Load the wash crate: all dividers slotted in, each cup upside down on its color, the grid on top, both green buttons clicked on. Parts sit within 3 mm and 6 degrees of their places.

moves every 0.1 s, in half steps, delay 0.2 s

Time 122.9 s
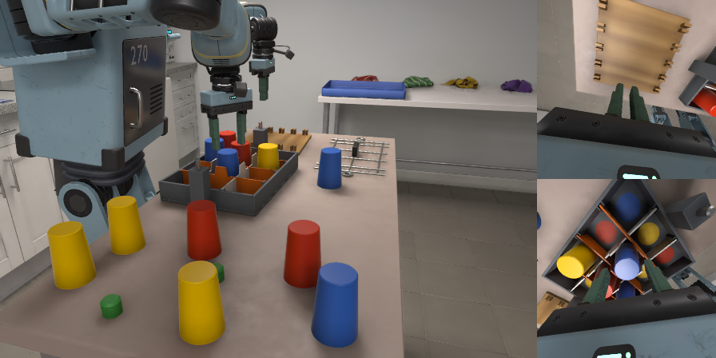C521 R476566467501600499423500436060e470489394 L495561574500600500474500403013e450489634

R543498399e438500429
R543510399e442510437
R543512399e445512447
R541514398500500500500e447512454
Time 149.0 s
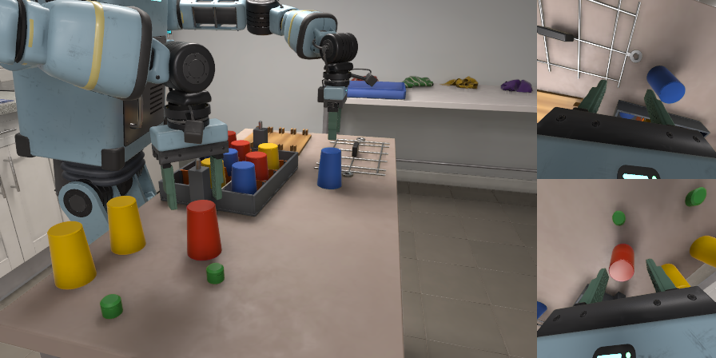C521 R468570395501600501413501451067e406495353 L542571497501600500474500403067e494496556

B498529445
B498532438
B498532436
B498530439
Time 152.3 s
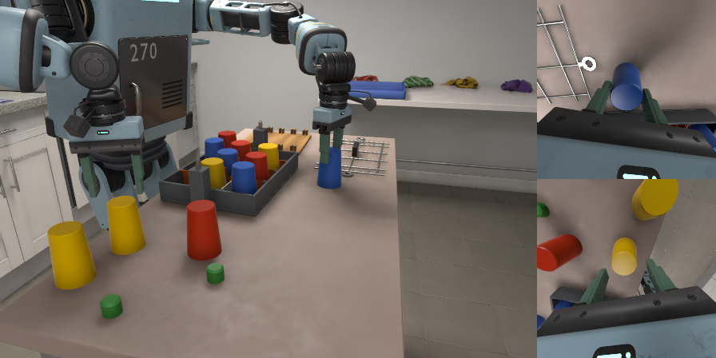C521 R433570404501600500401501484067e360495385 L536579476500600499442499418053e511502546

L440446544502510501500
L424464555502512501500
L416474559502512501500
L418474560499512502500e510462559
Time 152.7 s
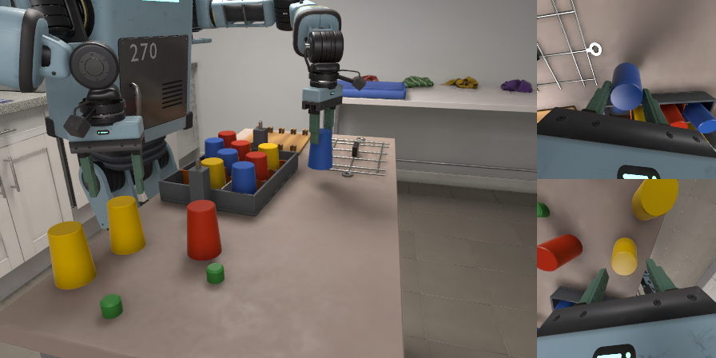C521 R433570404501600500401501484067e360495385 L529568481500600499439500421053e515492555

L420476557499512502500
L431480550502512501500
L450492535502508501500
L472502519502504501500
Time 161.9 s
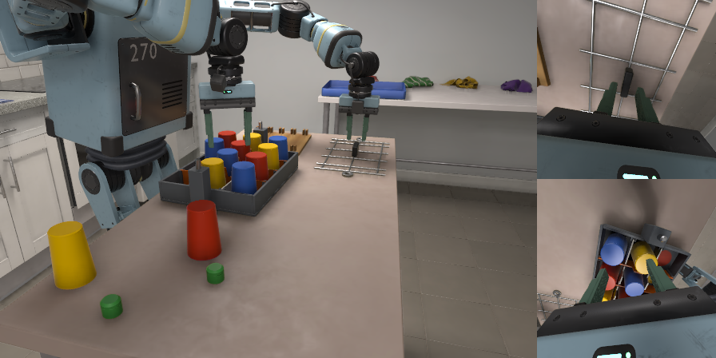C521 R477562446501600500401501483067e425484397 L565584533501600501595500470033e518499587

R480516393
R481514394
R482514392499500502500
R483514398
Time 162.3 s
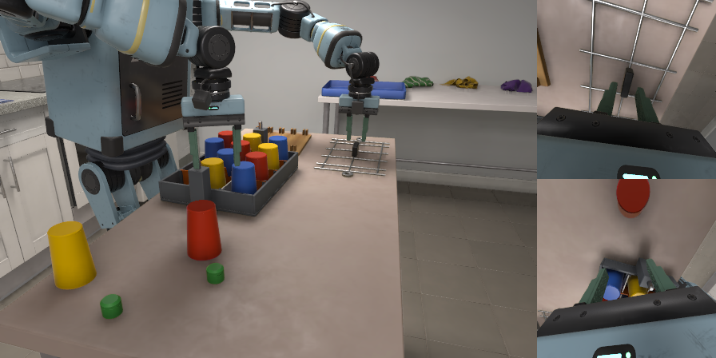C521 R473565423501600500401501483067e410486389 L565584533501600501595500470033e518499587

R484514406
R489516436e477506494
R493518467e491502498
R499512489500500500500
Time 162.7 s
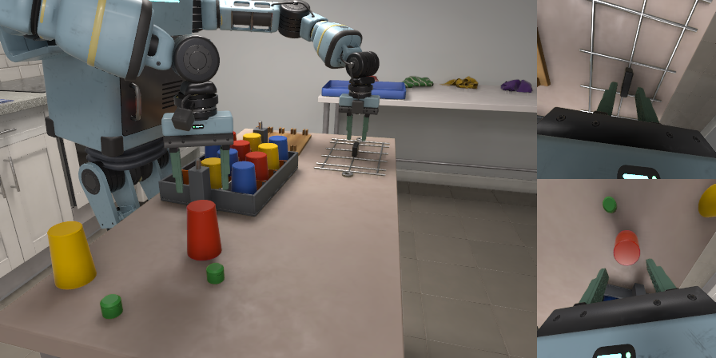C521 R470568402501600500401501483067e399489385 L565584533501600501595500470033e518499587

hold
hold
hold
R500508500
R503518500
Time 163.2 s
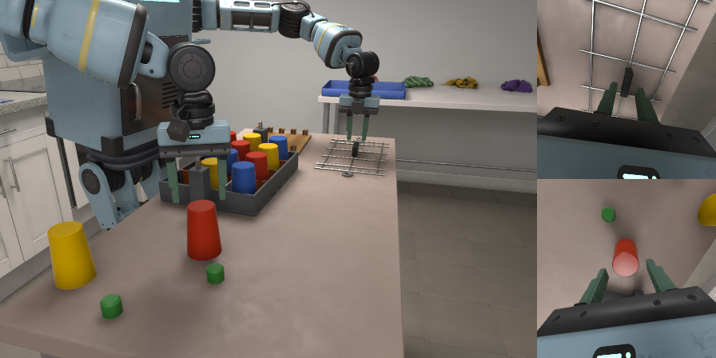C521 R469571399501600500401501483067e398489385 L565584533501600501595500470033e518499587

R503530500
R503536500
R500534500
R500524500
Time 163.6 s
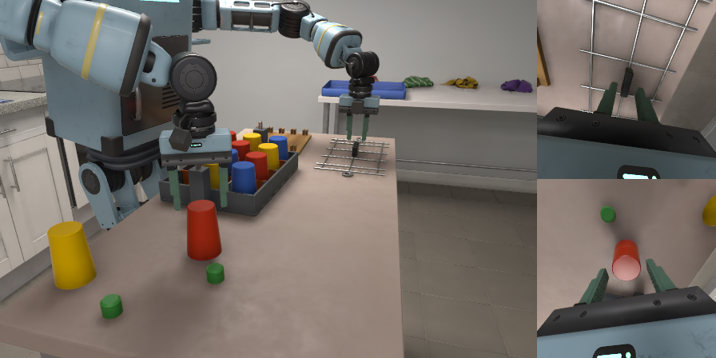C521 R470575399500600500401500483067e399491385 L565584533501600501595500470033e518499587

R500512500
R500504500
hold
R500500500500500500482
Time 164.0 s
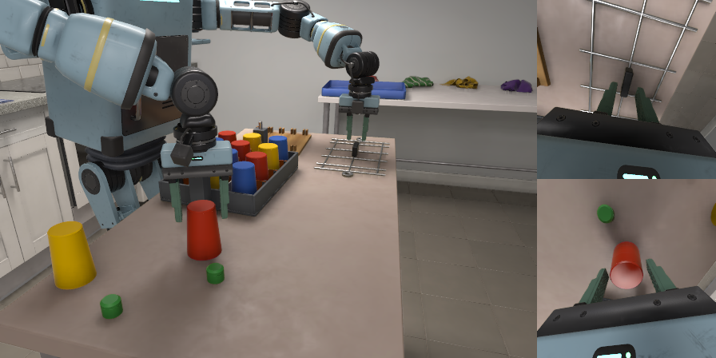C521 R470580399501600500401500483067e401493385 L565584533501600501595500470033e518499587

hold
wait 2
R500496500
R500484500
R500466503
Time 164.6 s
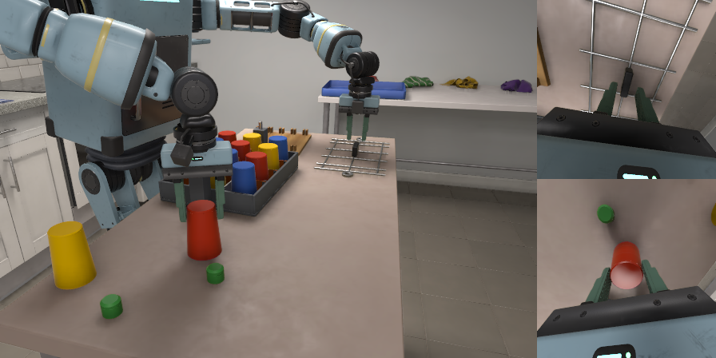C521 R470580399501600500401500483052e401493385 L565584533501600501595500470033e518499587

R498438509
R495414514
R491404528e480458500
R486408545e483458502
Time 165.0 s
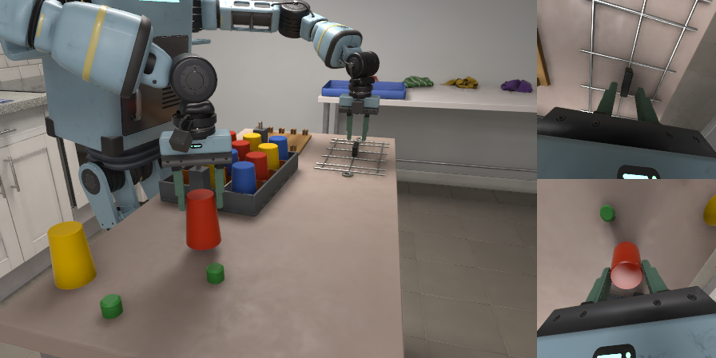C521 R470572400501600500401501483052e399491385 L565584533501600501595500470033e518499587

R481418564e488464503
R477434578e493472502
R473454590e502476504
R469468595e511478506
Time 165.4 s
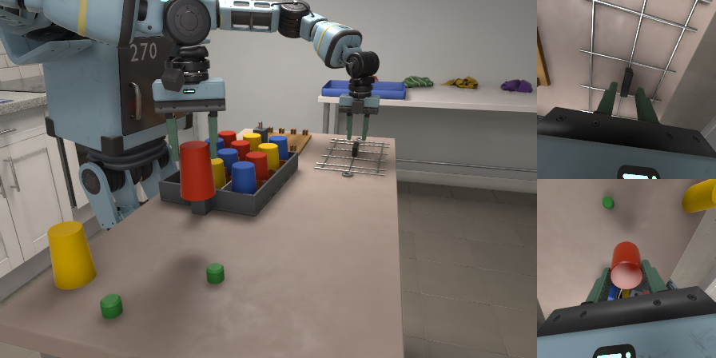C521 R467553409501600499401501483052e395482385 L565584533501600500595500470033e518499587

R467480601e521480509
R466494603e533484510
R467498604e543482513
R469504602e552482518
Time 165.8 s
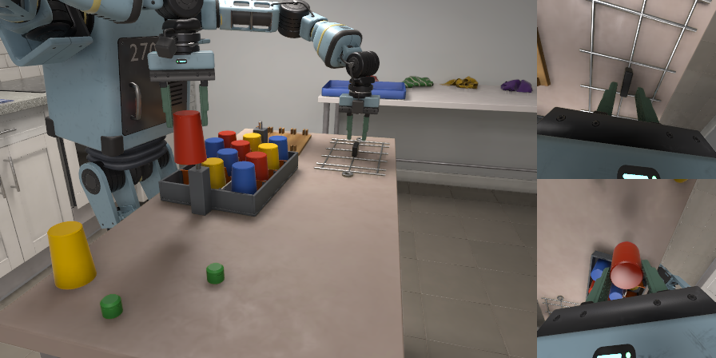C521 R460545429501600499401501483052e397478386 L565584533500600501595500470033e518499587

R470520593e560490521
R476536580e562502521
R481554556e556520516
R489560534e543528510
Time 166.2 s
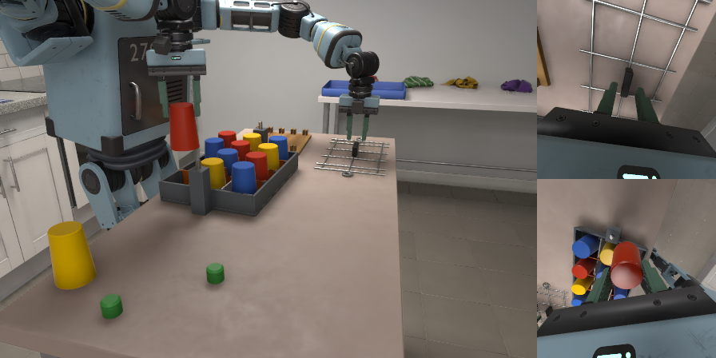C521 R453547450501600499401501483052e408474390 L565584533501600500595499470033e518499587

R495554516e526528505
R497540508501500498500e515522504
R499520502
hold
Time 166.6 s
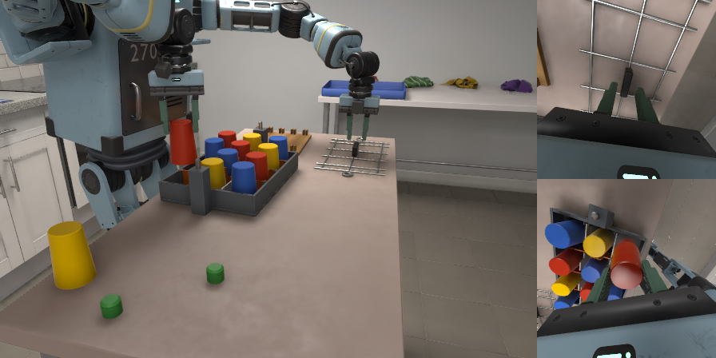C521 R450559459500600499401500483052e418479394 L565584533501600501595500470033e518499587

hold
R500500500
R500502500
R500512500
R500524500
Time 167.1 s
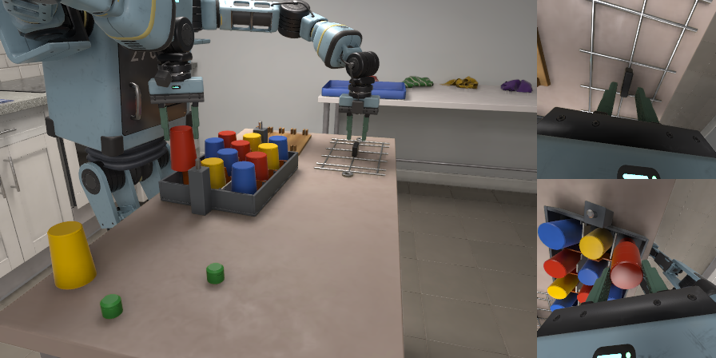C521 R450561459501600500401501483052e419481394 L565584533501600501595500470033e518499587

R498540499499500502500
R498552499
R500554500
R499548502
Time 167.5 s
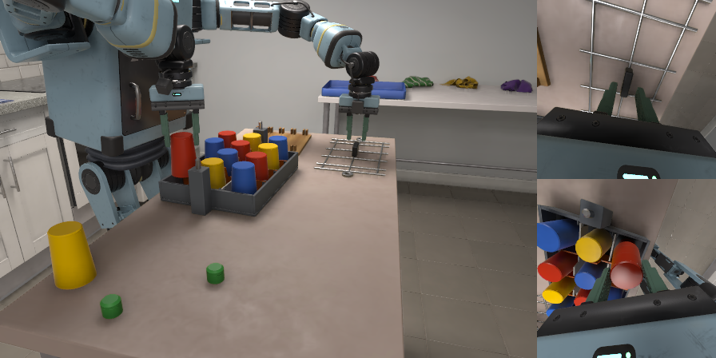C521 R450566459501600499401500483052e420484394 L565584533501600501595500470033e518499587

R499536502
R500526500e508512503
R500514500
R500504500500500500510
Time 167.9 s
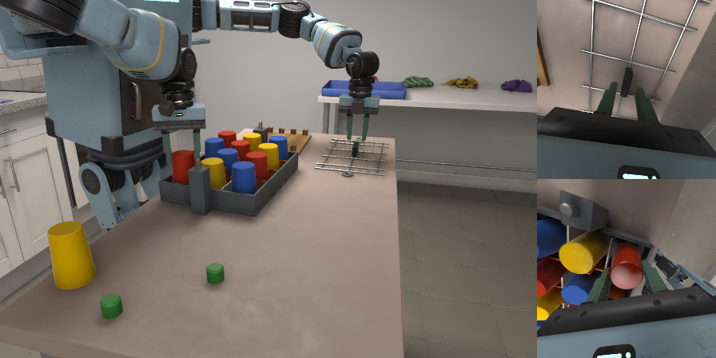C521 R450577459500600499401500483052e423491394 L565584533501600501595500470033e518499587

R500502500500500500508
R500498500
R500482500
R501466498
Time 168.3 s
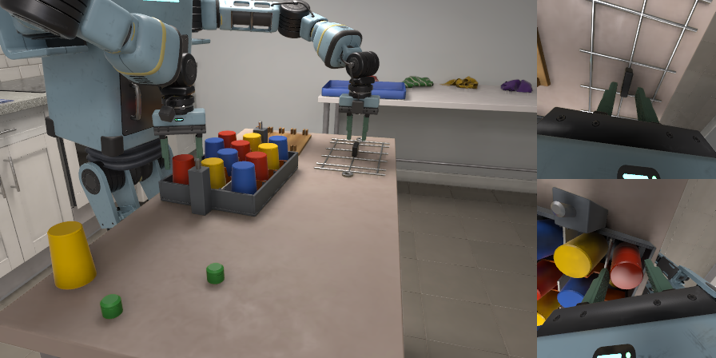C521 R450579459500600499401500483060e423492395 L565584533501600501595500470033e518499587

R498448493
R494442482500500500506
R483460454
R472484425e404488461
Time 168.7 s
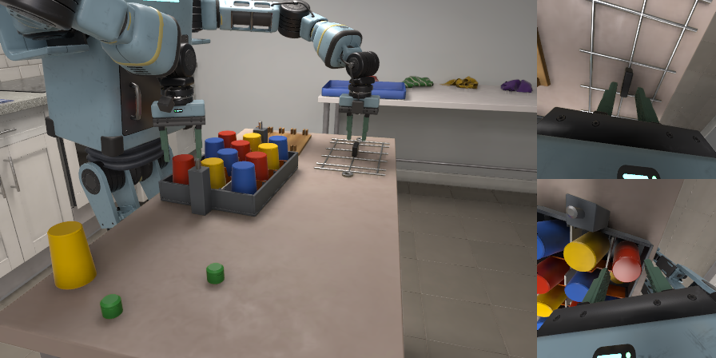C521 R450572459500600499401500483060e421488394 L565584533501600501595500470033e518499587

R463500405e381498458
R460502398e367512465
R460504398e363534474
R462502396
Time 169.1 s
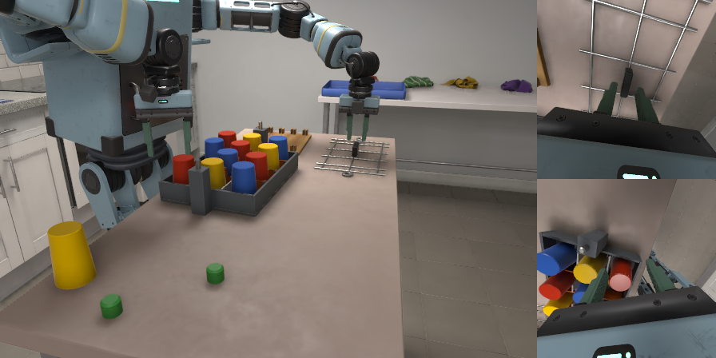C521 R444567445501600500401501483066e402484386 L565584533501600500595500470033e518499587

R460504395
R461502394500500500500
R462504396
R460504395
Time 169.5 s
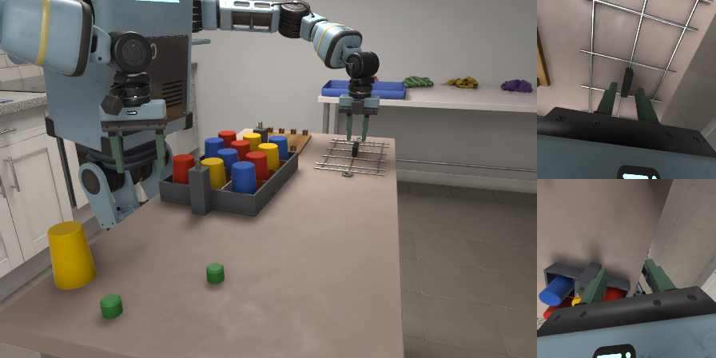C521 R436567422501600500401500483066e373491383 L565584533501600501595500470033e518499587

R462504396
R462502396
R463502401
R466504410
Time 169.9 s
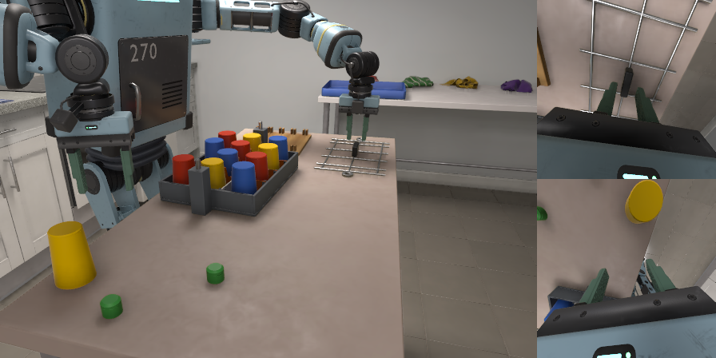C521 R428568400501600500401501483066e353497387 L565584533501600500595500470033e518499587

R476510436
R487514467
R495512486
hold
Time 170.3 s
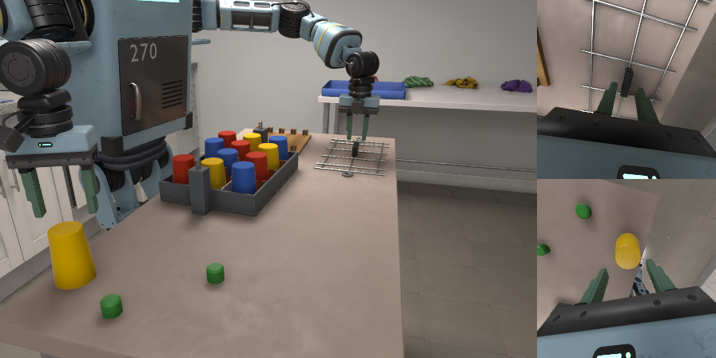C521 R421569381501600500401501483066e345499390 L565584533501600501595500470033e518499587

hold
hold
R502508501
R502520501
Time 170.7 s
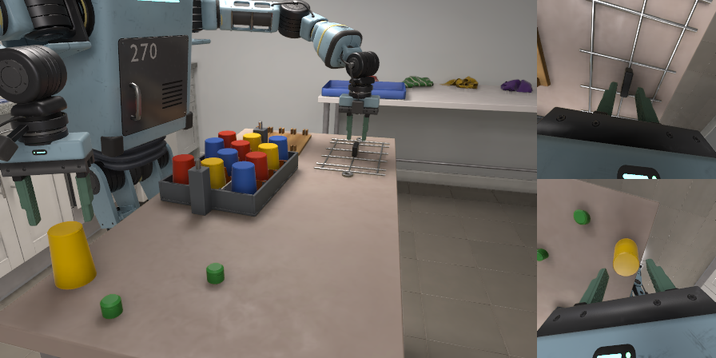C521 R420571379500600500401500483066e345499390 L565584533501600501595500470033e518499587

R500532500
R500538500
R500532500
R500524500
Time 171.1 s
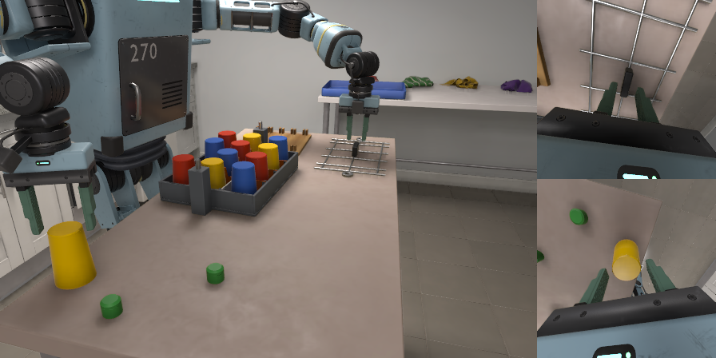C521 R420576380500600500401500483066e346499390 L565584533501600501595500470033e518499587

R500512500
hold
hold
R500500500498500499483
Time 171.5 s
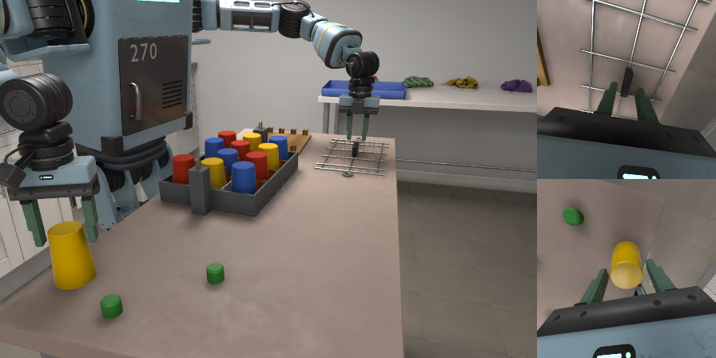C521 R420580380500600500401500483066e348499389 L565584533501600501595500470033e518499587

hold
R500500500500500500500
hold
R500498500
R502484501500500500496
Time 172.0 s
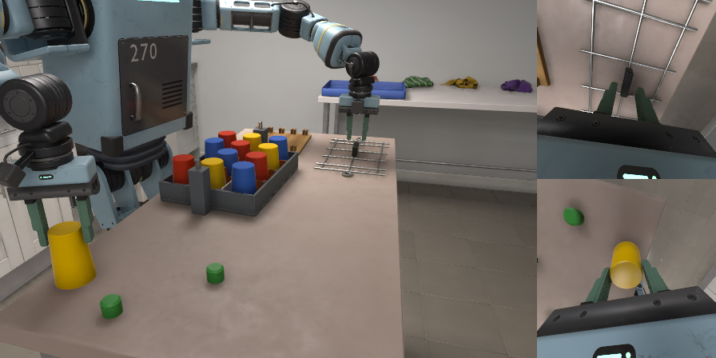C521 R420580380501600499401501483053e348499389 L565584533501600501595500470033e518499587

R504466508
R512448530
R521438554
R531448577
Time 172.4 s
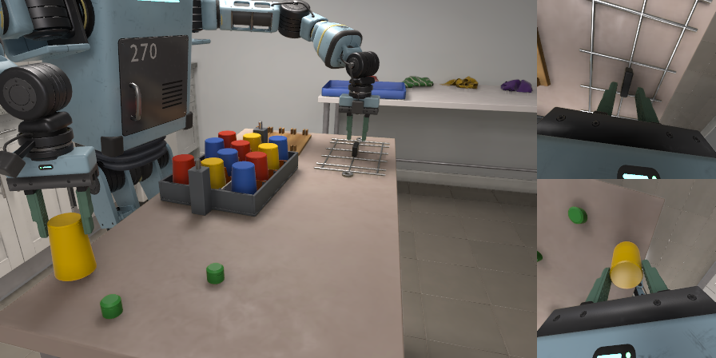C521 R421575381501600499401501483053e347499390 L565584533501600501595500470033e518499587

R536464594
R538474601
R538474601
R540474602e577472479
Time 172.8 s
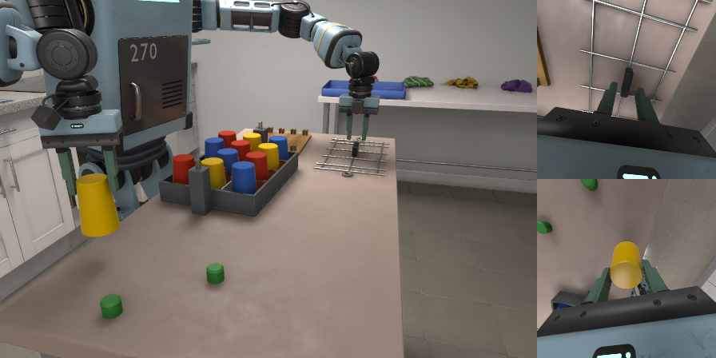C521 R427565398501600499401501483053e350497388 L565584533501600501595500470033e518499587

R540474602e589466480
R539474599e595464485
R538476601e607468492
R540472602e616464501
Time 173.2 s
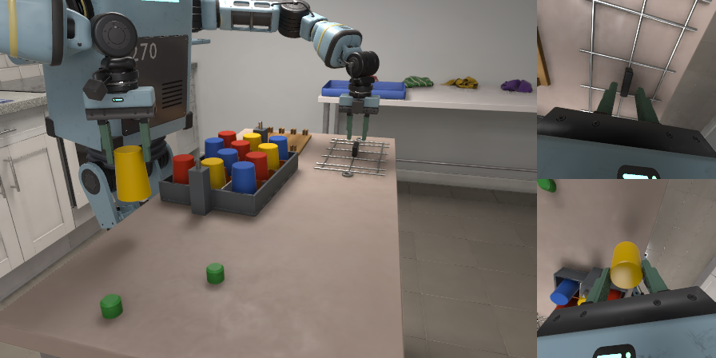C521 R436560420501600499401500483053e366492384 L565584533501600501595500470033e518499587

R538474601e621466511
R538474601e624464523
R538474601e624466533
R540472602e621468546
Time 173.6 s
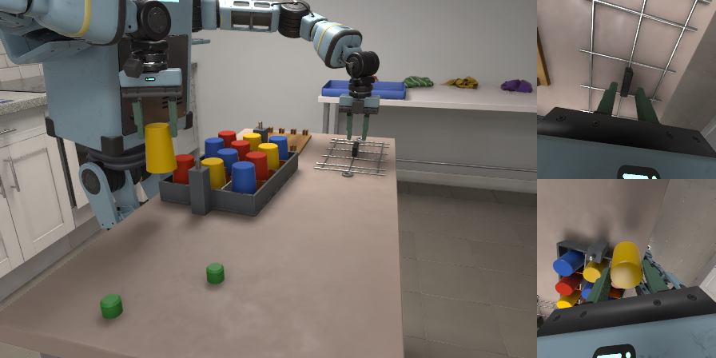C521 R444554442501600499401500483053e391484384 L565584533501600501595500470033e518499587

R539478599e617472555
R538492598e612482562
R534512590e600498563
R526534568
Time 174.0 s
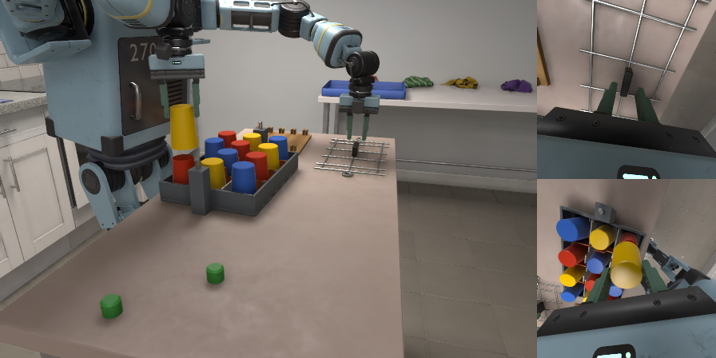C521 R452549464501600499401500483053e418477394 L565584533501600501595500470033e518499587

R515554542
R505556519
R504542505
R500522500
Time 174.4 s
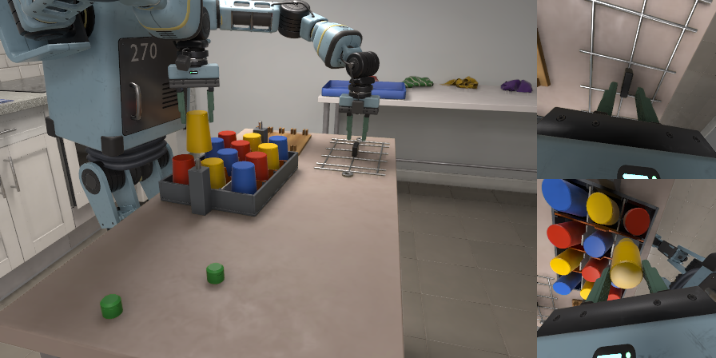C521 R456558477500600499401500483053e435480405 L565584533500600501595500470033e518499587

R500508500
hold
hold
R500510500
R499524502 L500502500
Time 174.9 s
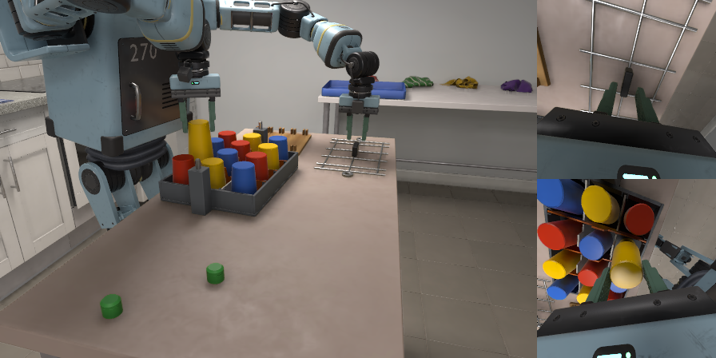C521 R457562477501600499401501483053e437484406 L565584533501600501595500470033e518499587

R497542500 L500510500
R497550500e511528506 L500522500
R500552500e511528509 L500534500500498500500
R500546500 L500540500499498502500
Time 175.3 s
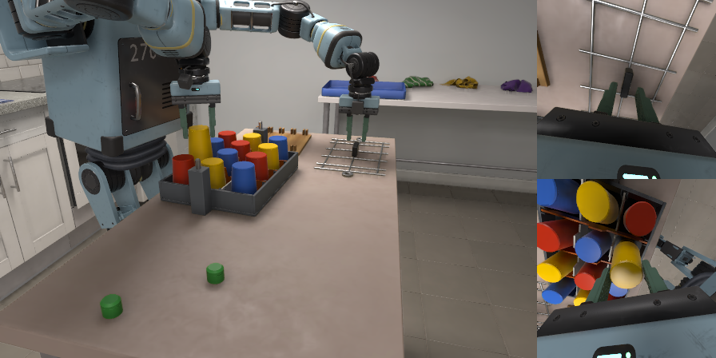C521 R456567477501600499401501483053e438487406 L565585533501600501595500470033e518500587

R500536500 L502536501
R499526502 L500528500498500499500
R500514500 L500516500
hold
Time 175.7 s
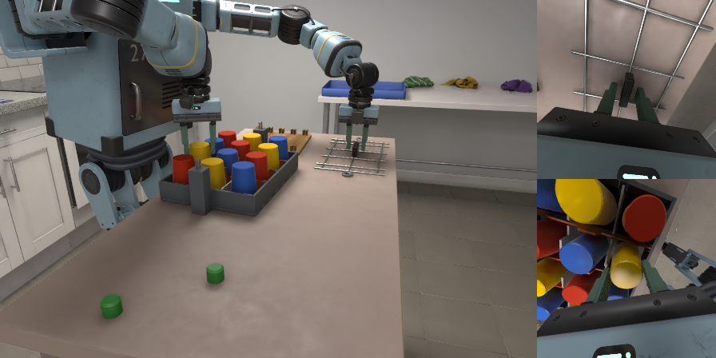C521 R456577477501600499401501483053e440493408 L565593533500600500596500471033e518504585

hold
hold
R500502500500500500510 L498500499500500500467
R500502500500500500508
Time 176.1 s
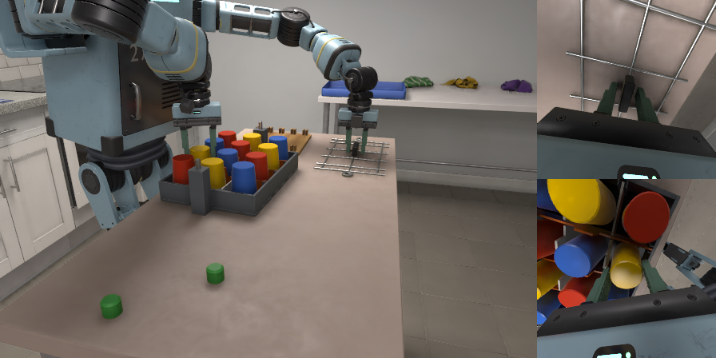C521 R456578477501600500401501483053e440494408 L565595533501600500596499471033e518505585

hold
hold
hold
hold
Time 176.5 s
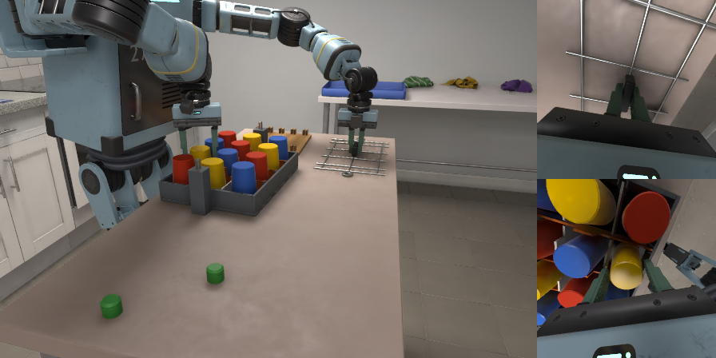C521 R456579477501600500401501483061e440495408 L565595533501600500596499471015e518505585

R500490500 L501490498
R500474500 L501474498
R500448497 L495446496e501462511
R501418493 L486418492e501444518
R504410475 L472400483
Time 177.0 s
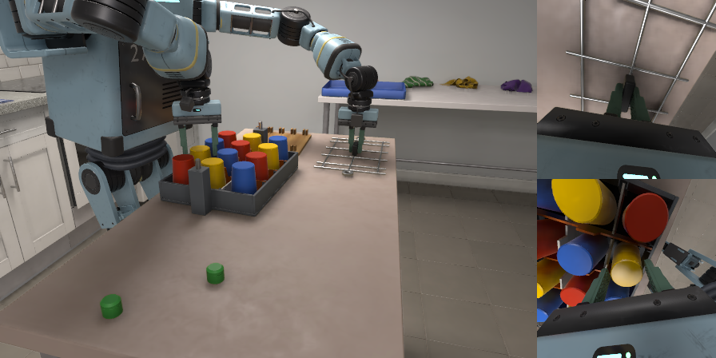C521 R456576477501600500401501483061e440493407 L565593533500600500596499471015e518504585

R511428447 L456404476
R517460420499500502481 L438420462
R519492401 L424436451499502502500
R521516392500500500500 L413456445
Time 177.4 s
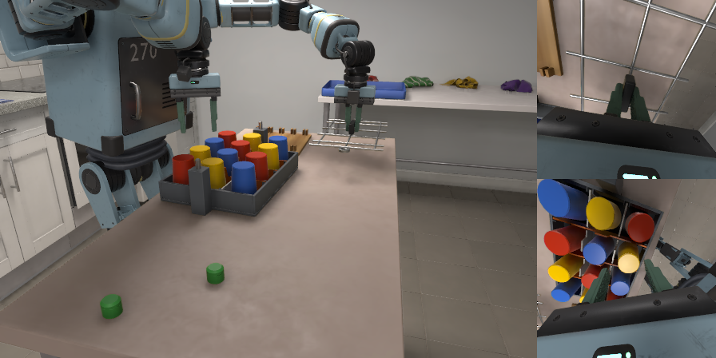C521 R458559472501600499401501483061e432482402 L559574530501600500596499471015e518492590

R522524390e426514458 L407470443502502501500e500472477
R522524390e436512468 L406482442502502501500e500476467
R522522390e442514473 L406486442e501480463
R521524392e450516479 L405488443499502502500e500484457
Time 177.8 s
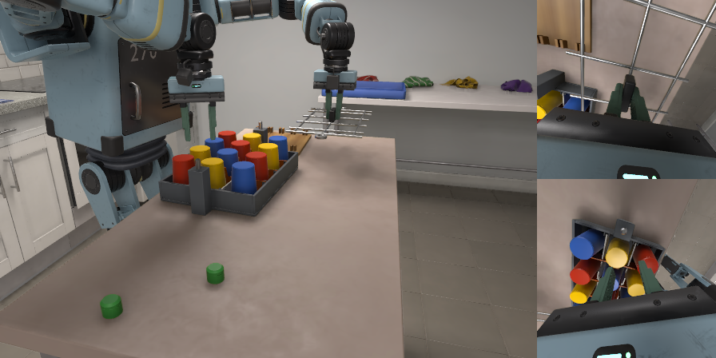C521 R462560450501600500401501483042e416484392 L542564518500600500595499470015e517485588

R522524390e458516485 L403488442e498486450
R522524393e467514490 L407488443500502500500e495486445
R522524393e478514493 L407488443500504500500e494488439
R524524392 L406490442e492488433
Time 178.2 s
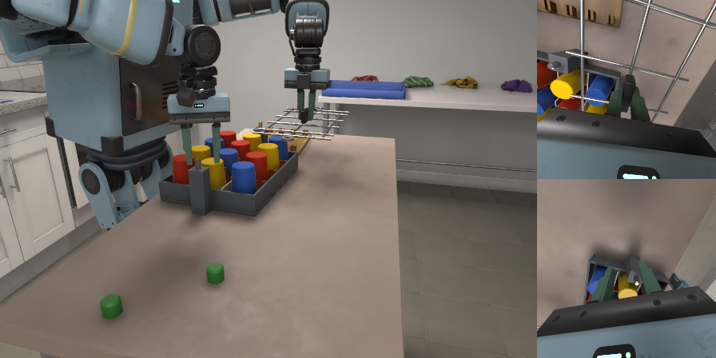C521 R467565426501600500401501483042e405487387 L521562506500600500595500469015e518481579

R522524390500500500500 L406488442e487488429
R521524392 L407488443e484490426
R521524392 L407488443500502500500e479492423
R519538404 L411492446e476496423
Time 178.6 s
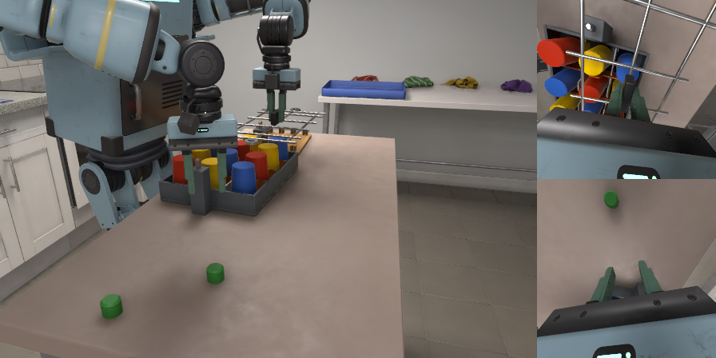C521 R472570403501600500401501483042e401490386 L501560493500600500595500468015e516479565

R518554418 L418492449e474496429
R512564446 L440506463499502502500e479504446
R507554475 L465520480
R505532494 L488518493
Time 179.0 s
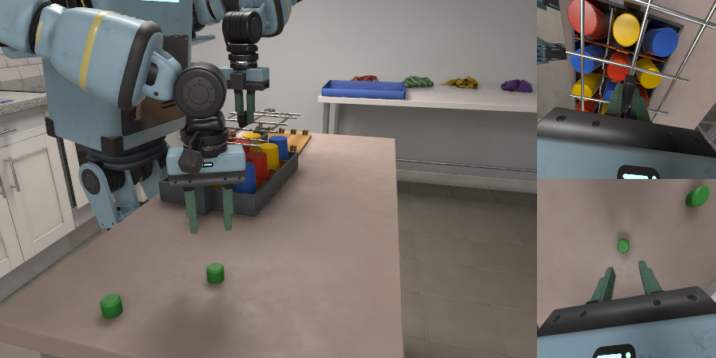C521 R477578382501600500401501483042e405495386 L482559481500600500594500467015e511477549

R502514501 L498508499
L500500500
hold
hold
